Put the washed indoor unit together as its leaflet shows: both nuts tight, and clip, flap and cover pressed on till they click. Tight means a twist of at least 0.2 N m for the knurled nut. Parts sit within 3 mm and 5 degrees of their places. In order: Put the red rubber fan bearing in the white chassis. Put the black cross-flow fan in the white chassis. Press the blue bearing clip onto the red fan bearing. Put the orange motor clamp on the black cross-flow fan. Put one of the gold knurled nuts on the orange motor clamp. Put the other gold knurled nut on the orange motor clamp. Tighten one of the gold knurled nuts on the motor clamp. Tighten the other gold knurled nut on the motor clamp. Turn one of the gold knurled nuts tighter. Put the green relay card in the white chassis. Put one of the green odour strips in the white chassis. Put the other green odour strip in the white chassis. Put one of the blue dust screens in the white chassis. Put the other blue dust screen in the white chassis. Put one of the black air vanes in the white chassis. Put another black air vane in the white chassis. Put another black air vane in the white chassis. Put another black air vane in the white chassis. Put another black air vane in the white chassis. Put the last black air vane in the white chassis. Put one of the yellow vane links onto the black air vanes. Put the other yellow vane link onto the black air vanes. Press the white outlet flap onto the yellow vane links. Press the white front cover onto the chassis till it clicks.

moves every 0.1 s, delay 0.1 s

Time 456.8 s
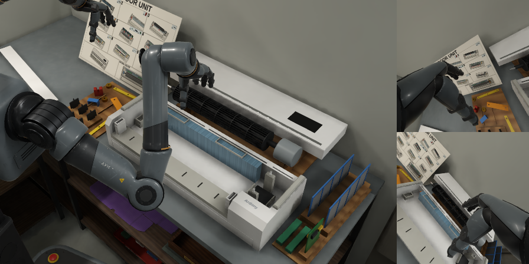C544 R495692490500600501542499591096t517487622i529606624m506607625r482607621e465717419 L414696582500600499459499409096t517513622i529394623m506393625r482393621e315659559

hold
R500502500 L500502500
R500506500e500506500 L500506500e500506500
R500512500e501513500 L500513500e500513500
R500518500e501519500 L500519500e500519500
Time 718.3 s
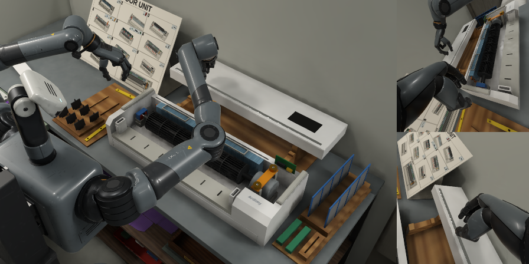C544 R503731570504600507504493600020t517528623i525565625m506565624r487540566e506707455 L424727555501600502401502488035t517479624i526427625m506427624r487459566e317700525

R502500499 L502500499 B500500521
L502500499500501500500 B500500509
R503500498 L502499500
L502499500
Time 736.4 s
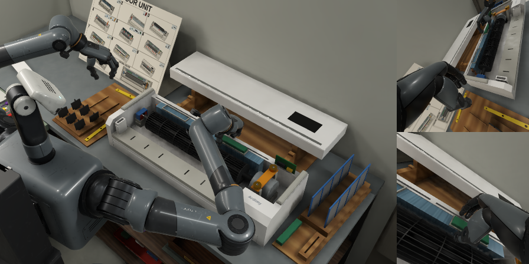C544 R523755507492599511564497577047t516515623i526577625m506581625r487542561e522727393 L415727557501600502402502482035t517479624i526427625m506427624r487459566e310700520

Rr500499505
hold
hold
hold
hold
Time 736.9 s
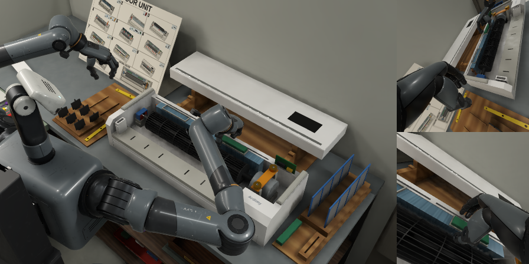C544 R523755507492599511564497577049t516514624i526579625m506580624r487541566e522727394 L415727557501600502402502482035t517479624i526427625m506427624r487459566e310700520

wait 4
R500497500
R500485500500499500500
R503476496500496500500
R512478482499490500500
R521485469498485500500
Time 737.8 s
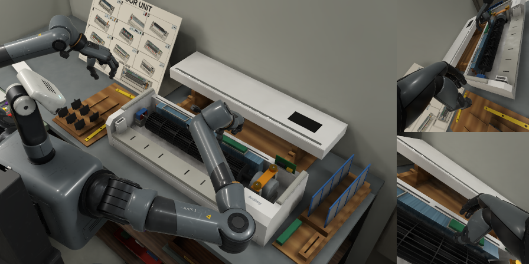C544 R524749506492599510562497578049t516514624i526579625m506580624r487541566e522725393 L415727557501600502402502482035t517479624i526427625m506427624r487459566e310700520

R526492461498483500500e489483462
R528497458499482500500e486499464
R529500457499482501500e487513473
R530500456498482500500
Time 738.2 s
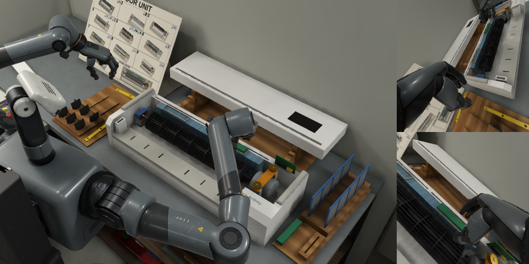C544 R534745490490599506541498591049t516514624i526579625m506580624r487541566e517719378 L415727557501600502402502482035t517479624i526427625m506427624r487459566e310700520

R530501456497482500500
R529500457497482500500
R529501456497482500500
R529501456497482500500
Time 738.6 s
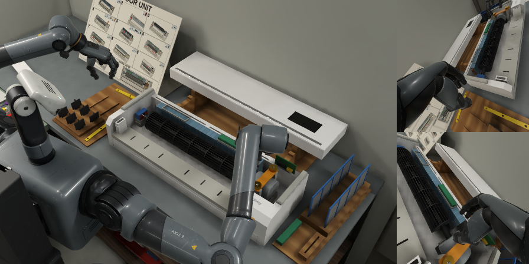C544 R547745471490599501515500599049t516514624i526579625m506580624r487541566e513727371 L415727557501600502402502482035t517479624i526427625m506427624r487459566e310700520

R529500456497482501500
R530500457497482501500
R530500457498482500500
R529501456498483500500
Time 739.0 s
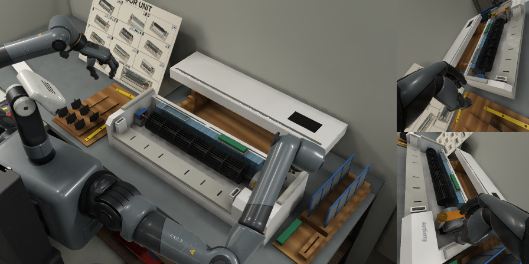C544 R560745452490599496487503599049t516514624i526579625m506580624r487541566e513728371 L415727557501600502402502482035t517479624i526427625m506427624r487459566e310700520

R528501456497482500500e506482507
R528502457497482500500e507466506
R528503459497482500500e508461511 Le501502501
R525508464497482499500e508472517
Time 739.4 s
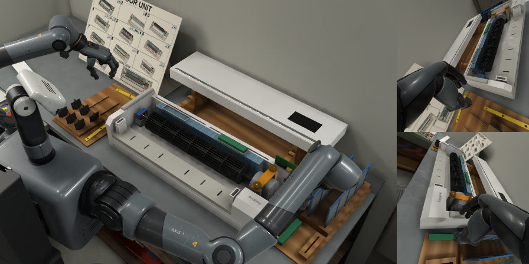C544 R572745432492599491461505592049t516514624i526579625m506580624r487541566e515720374 L415727557501600502402502482035t517479624i526427625m506427624r487459566e310700520

R518520477498482499500e510494521
R509534493498483500500e509508519
R500543509497486500500e505512513
R495544517498489499500
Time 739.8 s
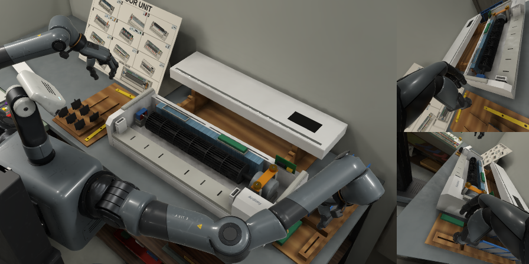C544 R580754422496599487438507578049t516514624i526579625m506580624r487541566e519715382 L415727557501600502402502482035t517479624i526427625m506427624r487459566e310701520

R493539515499492499500
R495528510500496500500
R498515504500498500500
R500506502
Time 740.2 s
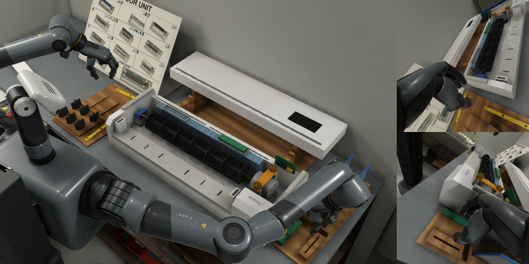C544 R578770428498599485429509570049t516514624i526579625m506580624r487541566e520722385 L415727557501600502402502482035t517479624i526427625m506427624r487459566e310701520

hold
hold
hold
hold
